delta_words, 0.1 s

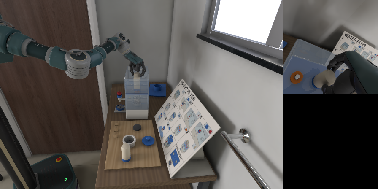R -27 364 916, 0 100 0, 96 0 -29, 37, tips 15 20 124, 24 72 125, 7 73 125, -9 40 59, -21 39 53. Base. Camera 628, 0 49 87, 100 0 0

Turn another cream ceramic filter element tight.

R left 1 down 1 ccw 30 tipleft 1 open 4t499498500i500502500m500502500r500500500l500500500 B500500500
